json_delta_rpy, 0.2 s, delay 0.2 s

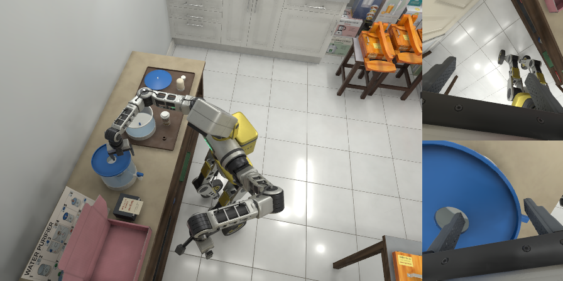R 497 -271 210, 0 0 -100, -98 22 0, 94. L 369 400 508, 0 0 -100, 0 -100 0, 110. Base. Camera 469 626 1591, -27 -46 -85, -87 49 1

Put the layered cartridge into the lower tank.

{"right": {"position": {"x": -39.0, "y": -24.6, "z": 14.5}, "rotation": {"roll": 0.0, "pitch": -0.1, "yaw": 4.3}, "grip": 0.84}}
